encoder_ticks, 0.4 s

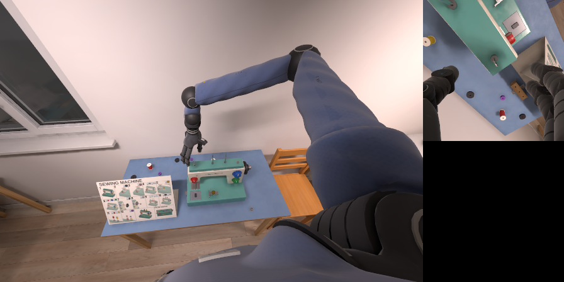R joints 97 36 -109 115 -69 0 43, 663 -112 1099, -1 9 -100, -58 81 8, 101, tips 0 -62 183, 15 62 184, -15 61 184. Torso joints 926. Base. Head -20 45. Camera 134 -34 1744, 66 -24 -71, -34 -94 0
3153,2452,805,3360,1261,2050,2539,101,0,-62,183,15,62,184,-15,61,184,926,0,0,2048,1820,2559

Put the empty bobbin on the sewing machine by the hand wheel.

3153,2452,805,3360,1261,2051,2538,152,0,-94,176,15,90,178,-15,91,178,926,0,0,2048,1821,2559
